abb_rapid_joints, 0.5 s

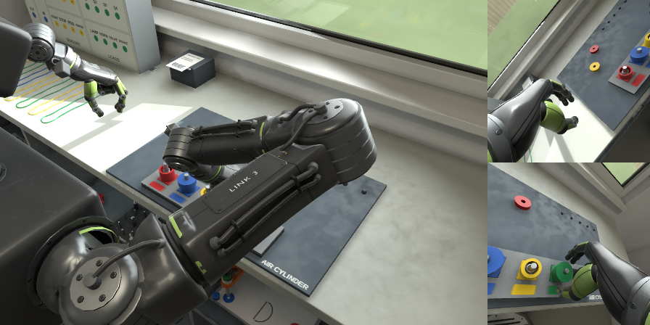R joints 108 22 -117 126 63 -84 128, 405 -77 68, -3 1 -100, 93 -36 -4, 57, tips 16 11 124, 24 83 125, 6 83 125, -10 41 59, -22 41 53. L joints 77 86 -66 125 84 -65 21, 408 321 158, -1 0 -100, -94 34 1, 31, tips 15 -24 124, 24 -70 125, 6 -70 125, -10 -40 66, -21 -39 60. Torso joints 397. Base. Camera -62 -485 709, 59 48 -65, 61 -79 -2
T_ROB_R: MoveAbsJ [108.5,22.4,-116.6,125.8,63.4,-84.5,128.1], vmax, fine, tool0;
T_ROB_R: g_MoveTo 57.3;
T_ROB_R: Set_thumb [15.5,10.7,124.3];
T_ROB_R: Set_index [24.2,83.5,125.4];
T_ROB_R: Set_middle [6.1,82.5,125.5];
T_ROB_R: Set_ring [-9.8,41.1,58.5];
T_ROB_R: Set_little [-21.9,40.6,52.9];
T_ROB_L: MoveAbsJ [77.0,86.3,-65.7,125.0,83.8,-65.3,20.7], vmax, fine, tool0;
T_ROB_L: g_MoveTo 30.6;
T_ROB_L: Set_thumb [14.7,-24.2,124.4];
T_ROB_L: Set_index [24.1,-69.8,125.5];
T_ROB_L: Set_middle [6.4,-69.8,124.8];
T_ROB_L: Set_ring [-9.7,-40.3,65.9];
T_ROB_L: Set_little [-21.3,-38.6,59.8];
Set_torso [397.4];
Set_base [0.0,0.0,0.0];

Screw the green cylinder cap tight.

T_ROB_R: MoveAbsJ [114.6,37.9,-125.2,130.5,52.1,-49.3,82.1], vmax, fine, tool0;
T_ROB_R: g_MoveTo 59.0;
T_ROB_R: Set_thumb [15.1,9.8,124.2];
T_ROB_R: Set_index [23.2,83.4,125.4];
T_ROB_R: Set_middle [6.1,83.8,125.3];
T_ROB_R: Set_ring [-9.8,40.3,64.0];
T_ROB_R: Set_little [-21.5,39.4,58.2];
T_ROB_L: MoveAbsJ [77.0,86.3,-65.7,124.8,84.0,-65.3,20.6], vmax, fine, tool0;
T_ROB_L: Set_thumb [14.7,-23.8,124.3];
T_ROB_L: Set_middle [6.3,-69.7,124.7];
T_ROB_L: Set_little [-21.0,-39.1,59.4];
Set_base [0.1,-0.1,0.0];
